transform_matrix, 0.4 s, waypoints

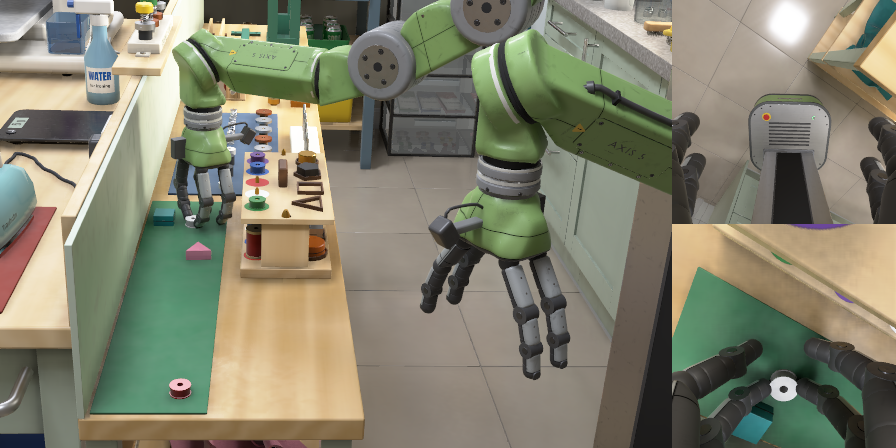R 338 -655 19, 0 0 -100, 2 100 0, 31, tips 18 -24 147, 18 24 146, -18 17 147, -18 -18 148. L 387 38 162, 0 0 -100, 0 -100 0, 126, tips 18 74 147, 18 -74 147, -18 -74 147, -18 74 147. Base. Camera 1023 626 636, -55 -74 -40, -81 58 4
right matrix: -1.000 0.017 0.005 0.338 0.017 1.000 -0.003 -0.655 -0.005 -0.003 -1.000 0.019; gripper: 0.031; thumb: 0.018 -0.024 0.147; index: 0.018 0.024 0.146; middle: -0.018 0.017 0.147; ring: -0.018 -0.018 0.148
left matrix: 1.000 0.000 -0.002 0.387 0.000 -1.000 0.001 0.038 -0.002 -0.001 -1.000 0.162; gripper: 0.126; thumb: 0.018 0.074 0.147; index: 0.018 -0.074 0.147; middle: -0.018 -0.074 0.147; ring: -0.018 0.074 0.147
base: 0.000 0.000 0.000

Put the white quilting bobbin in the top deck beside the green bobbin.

right matrix: -1.000 0.017 0.004 0.346 0.017 1.000 -0.002 -0.654 -0.004 -0.002 -1.000 0.061; thumb: 0.018 -0.023 0.147; index: 0.018 0.023 0.146; middle: -0.018 0.010 0.145; ring: -0.018 -0.011 0.145
